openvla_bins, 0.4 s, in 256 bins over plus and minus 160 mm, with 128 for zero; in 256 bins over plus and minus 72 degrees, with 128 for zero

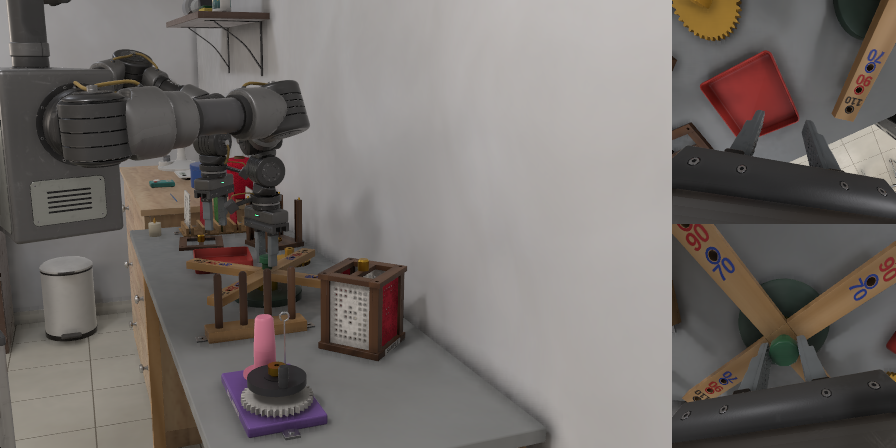R -160 81 1641, -1 97 22, -66 -17 73, 34. L -307 -3 1817, 0 97 23, -42 21 -88, 50. Base. Camera 541, 0 -97 -23

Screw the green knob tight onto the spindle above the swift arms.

128 128 128 128 207 146 56 128 128 128 128 128 128 117 128 128 128
